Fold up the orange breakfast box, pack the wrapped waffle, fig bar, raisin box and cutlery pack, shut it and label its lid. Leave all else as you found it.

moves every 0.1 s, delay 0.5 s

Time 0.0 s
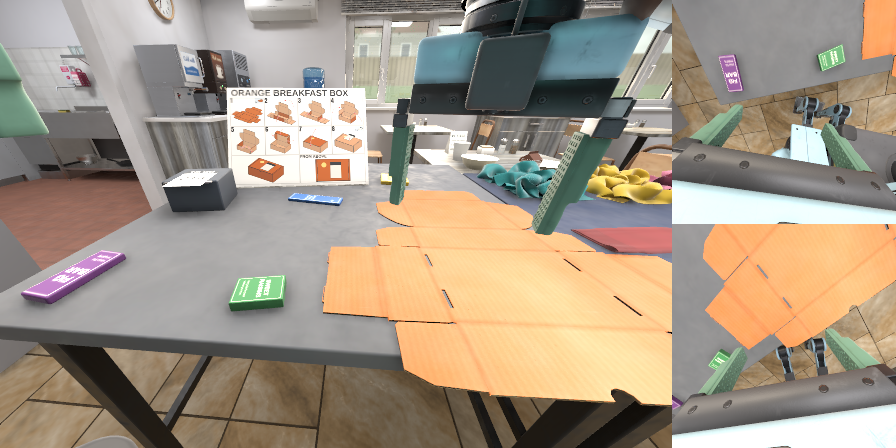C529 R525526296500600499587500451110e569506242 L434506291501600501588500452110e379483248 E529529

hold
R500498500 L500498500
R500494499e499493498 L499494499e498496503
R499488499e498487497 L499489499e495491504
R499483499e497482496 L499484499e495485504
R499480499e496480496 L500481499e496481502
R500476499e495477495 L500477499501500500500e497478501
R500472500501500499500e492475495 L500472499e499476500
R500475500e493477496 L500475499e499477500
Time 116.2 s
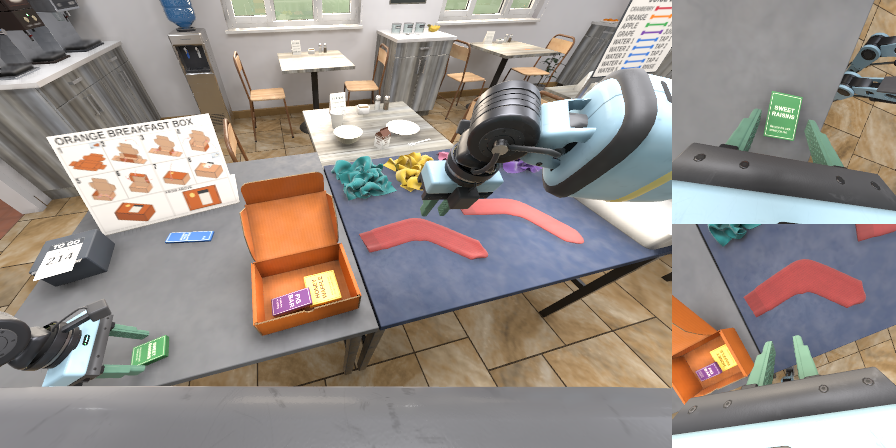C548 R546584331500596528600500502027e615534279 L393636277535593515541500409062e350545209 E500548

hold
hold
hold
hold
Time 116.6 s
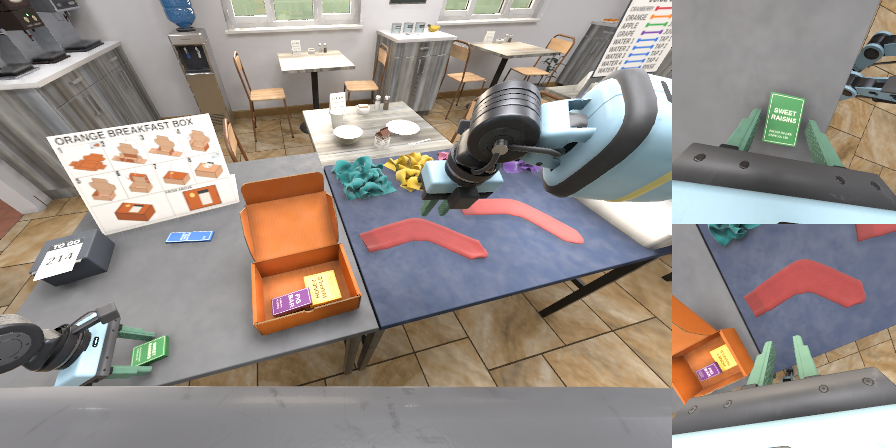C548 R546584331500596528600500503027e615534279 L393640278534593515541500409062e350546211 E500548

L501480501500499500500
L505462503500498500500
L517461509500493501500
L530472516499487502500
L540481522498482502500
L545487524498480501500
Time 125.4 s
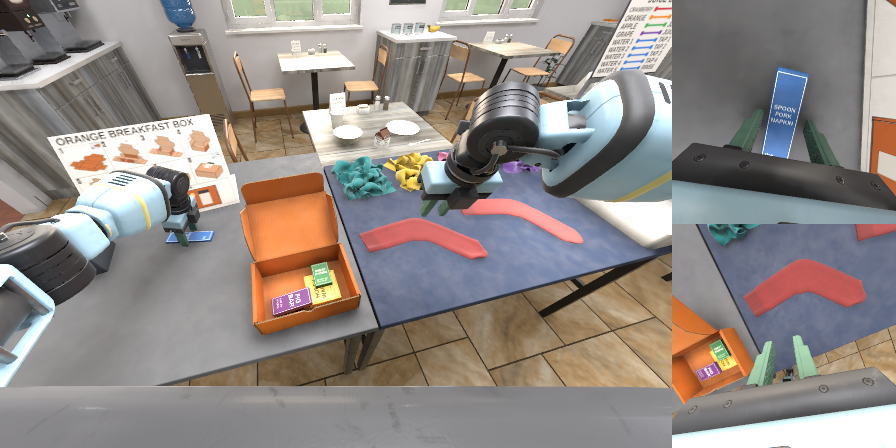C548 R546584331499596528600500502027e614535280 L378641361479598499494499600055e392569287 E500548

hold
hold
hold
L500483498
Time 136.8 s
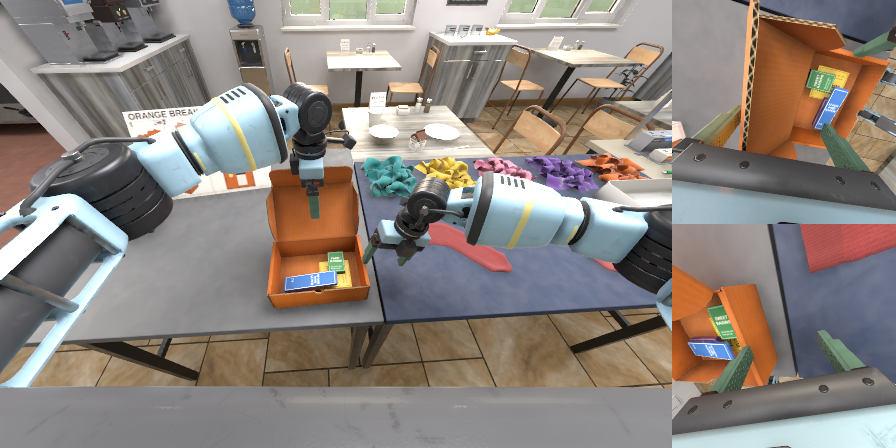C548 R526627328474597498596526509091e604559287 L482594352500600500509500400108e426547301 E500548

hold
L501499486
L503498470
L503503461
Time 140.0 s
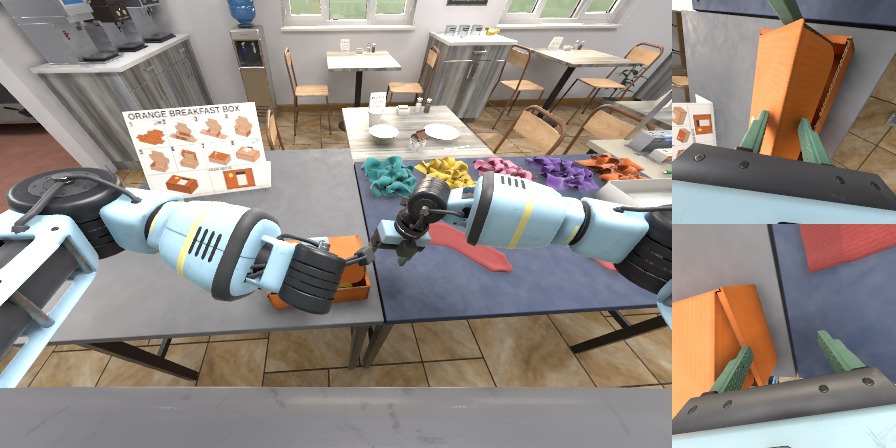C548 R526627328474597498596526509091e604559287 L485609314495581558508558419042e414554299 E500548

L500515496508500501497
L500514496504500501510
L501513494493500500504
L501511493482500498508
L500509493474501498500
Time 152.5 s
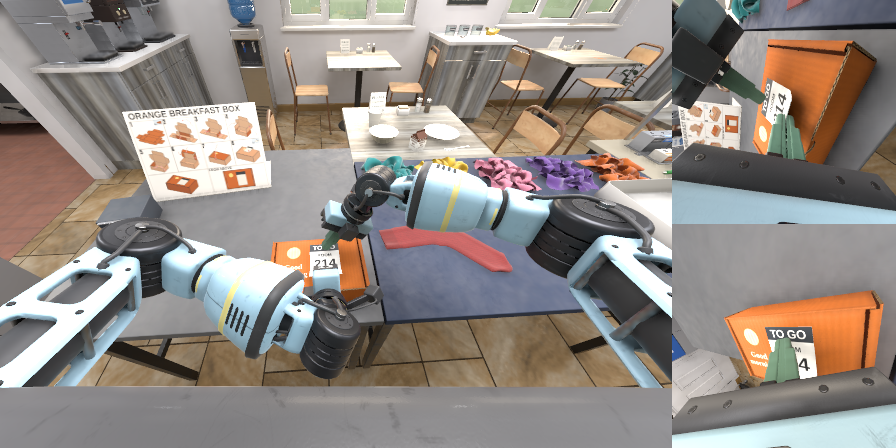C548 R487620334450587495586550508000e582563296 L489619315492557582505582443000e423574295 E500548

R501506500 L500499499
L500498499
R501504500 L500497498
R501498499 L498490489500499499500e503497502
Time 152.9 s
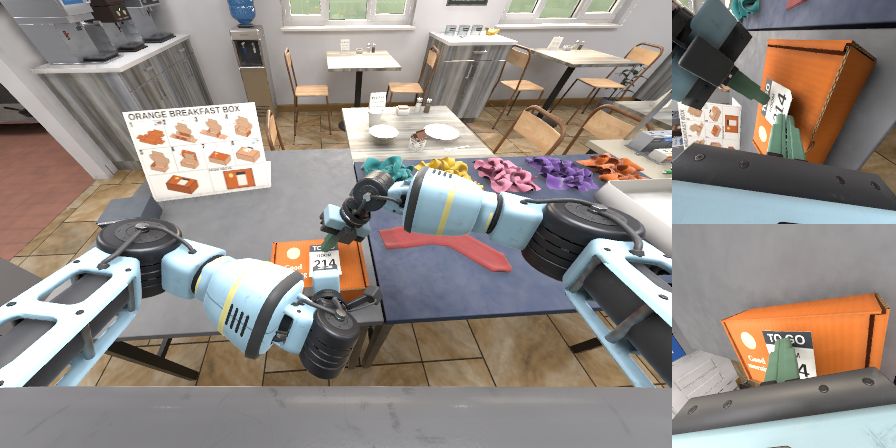C548 R487622335450586496586551508000e580565296 L489619316492557582505582443000e422574296 E500548

R501491496 L493483480498498498540
R502489480 L476480484494493494540
R503495466 L456481493489488490540e452493492
R502508474 L443483500486485487500e435473490
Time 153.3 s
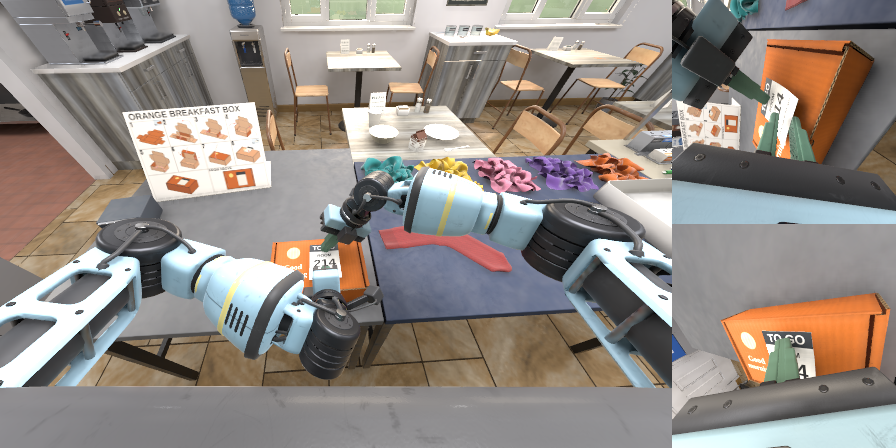C548 R487622335449586496586551508000e581565296 L489618315492558581505582443016e422574296 E500548

R500515492 L439483503485484485500e428461483
R500513501 L438483503484483485500e423467469
R500505501 L438483502483483485500e425476455
R500497500 L439483502483484485500e431478446
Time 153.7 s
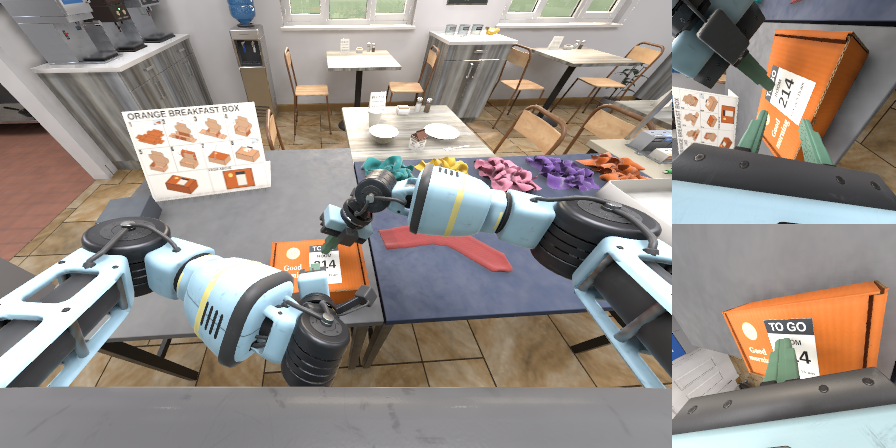C548 R488619329450586496586550508000e583563296 L482611308491563577515577438052e419573295 E500548

R501489497 L443484503485485486500e442480444
R502488481 L464489502491490492500
R503495466 L488495500
R503509474
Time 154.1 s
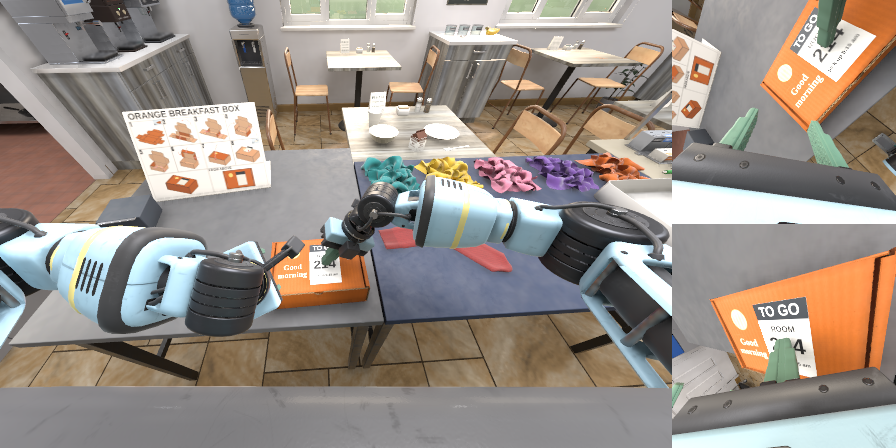C548 R488623325450586496586551508000e586565295 L456604309491581558545555430070e389561287 E500548

R501517492 L501500500500500500500
R499514501
R499506501
hold
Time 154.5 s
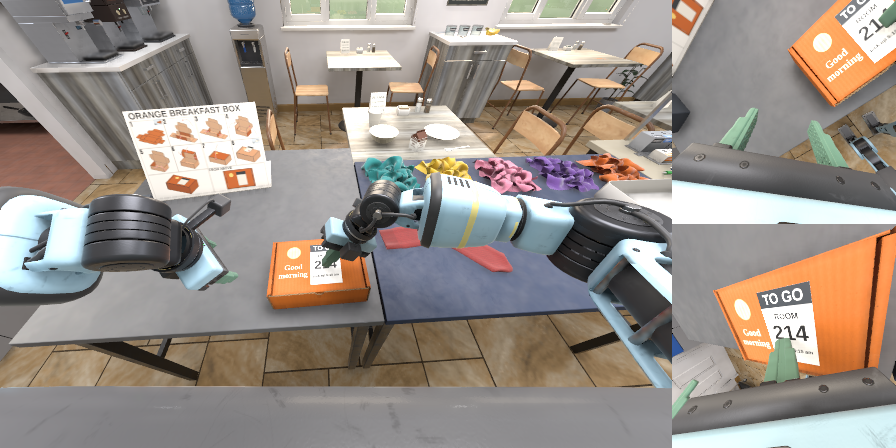C548 R489619319450587496586550508000e588563294 L438598309497591542565534432070e366553266 E500548

L500501501
hold
hold
hold
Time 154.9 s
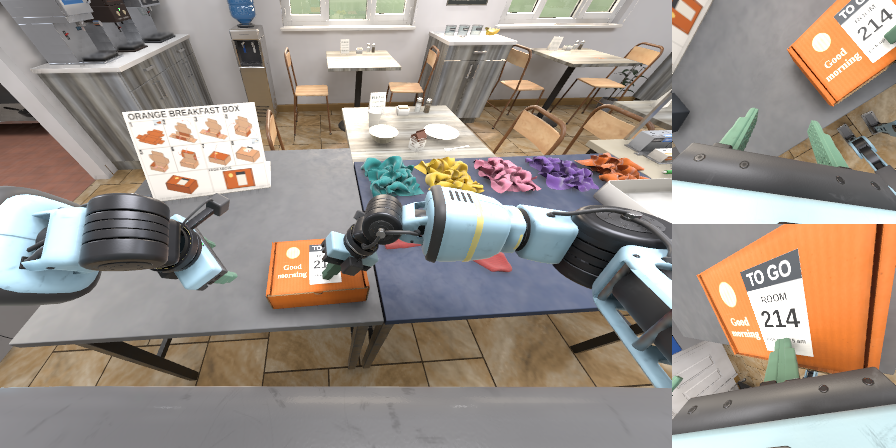C548 R489623315450586496586550508000e590565293 L437598309497591542565534432070e365553266 E500548

hold
L499500501
L499500502
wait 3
R500496500e500494502
R501487500500500499540e502489502
R509476501500500500540e510485499
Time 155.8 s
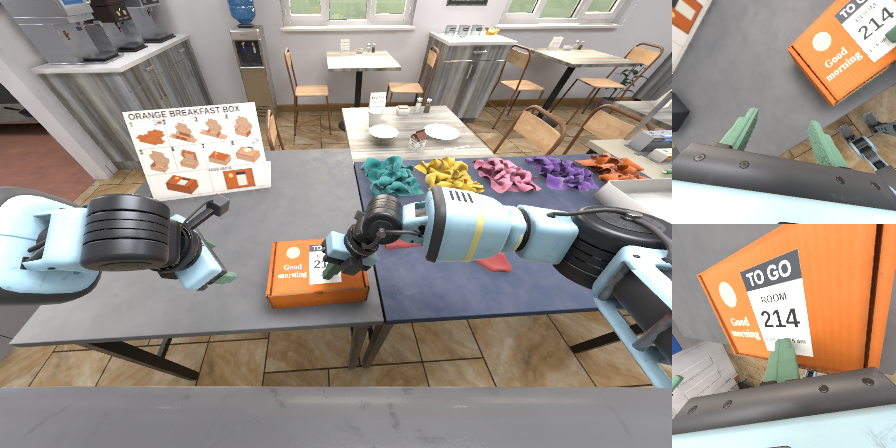C548 R489623315450586496586550508000e590565293 L437598309496591542565534432070e365553266 E500548

R521471502500500500540
R534474503500500500540
R543477504500500500540
R548480503500500500531
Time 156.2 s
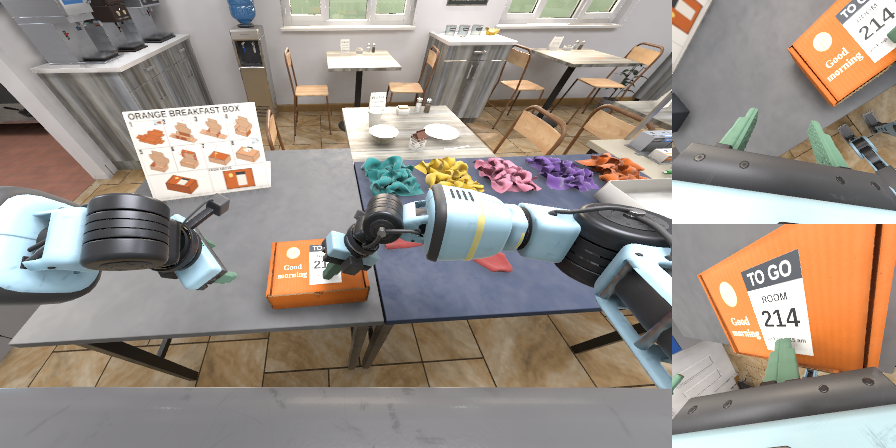C548 R489622315450587496586550508000e590564293 L437598309496591542565534432070e365553266 E500548

R548479503
R548480503
R545481503e529488476
R528489502
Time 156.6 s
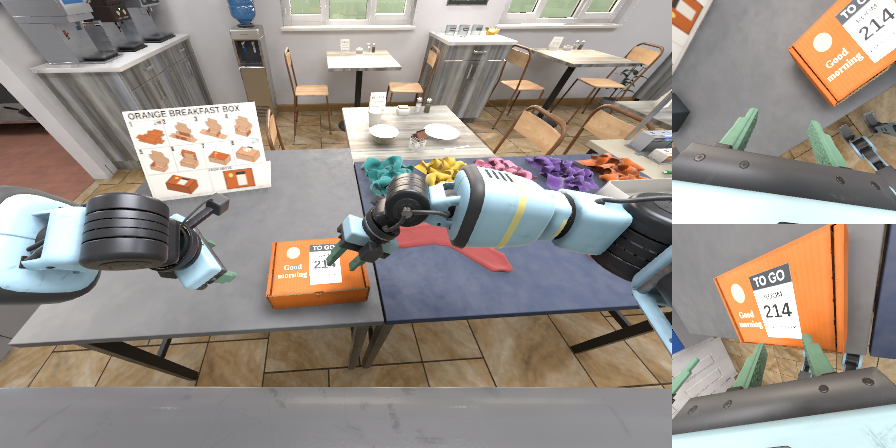C548 R500610316450587496586550508057e598558291 L437598309497591542565534432070e365553266 E500548

R510496501
hold
hold
R500500500
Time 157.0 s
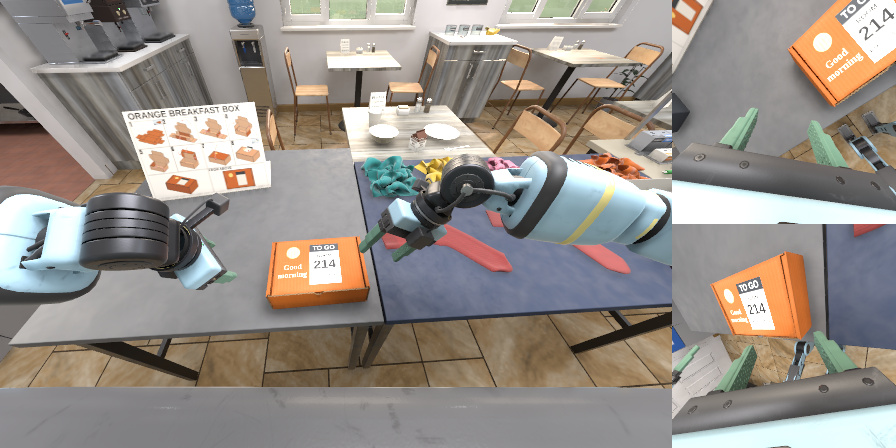C548 R521602318450586496586550508081e614553281 L437598309497591542565534432070e365553266 E500548

hold
hold
hold
hold
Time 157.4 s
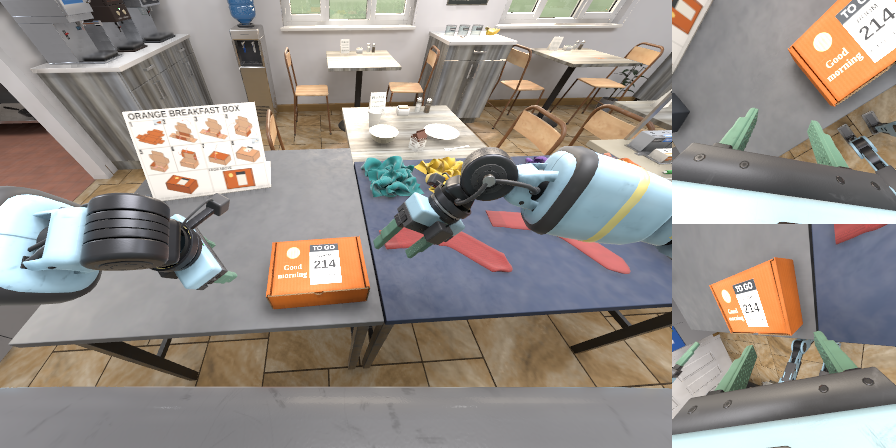C548 R526600318450586496586550508081e618551277 L437598309496591542565534432070e365553266 E500548

hold
hold
hold
hold
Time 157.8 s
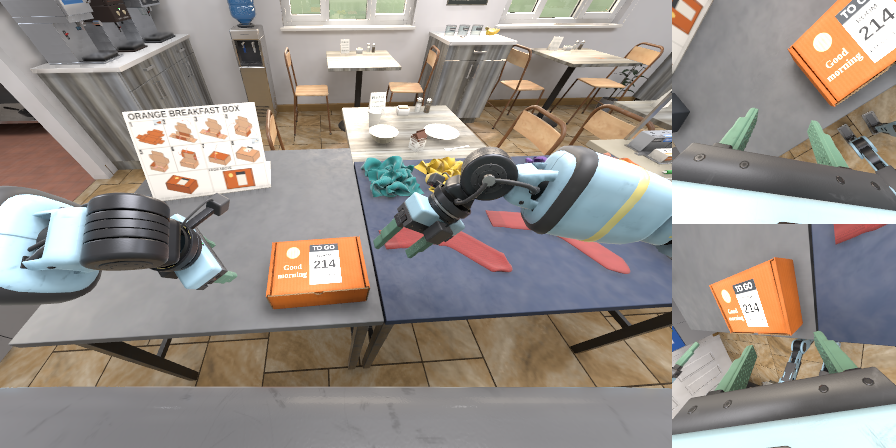C548 R526600318450587496586550508081e618551277 L437598309496591542565534432070e365553266 E500548

hold
hold
hold
hold
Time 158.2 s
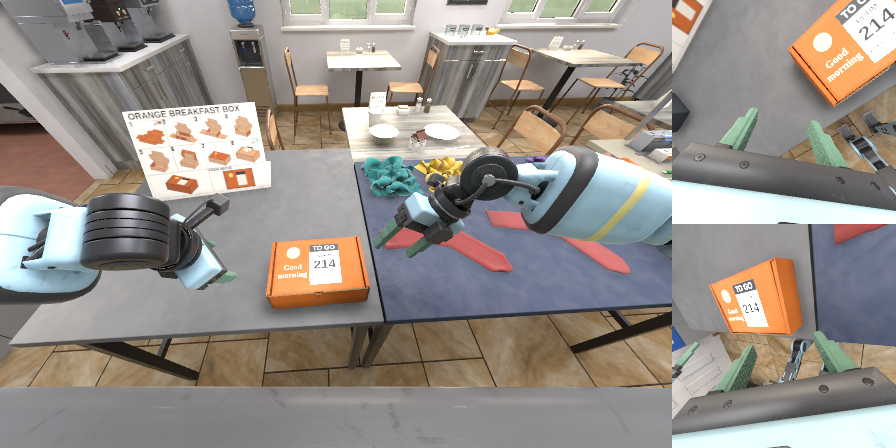C548 R526600318450587496586550508081e618551277 L437598309496591542565534432070e365553266 E500548

done
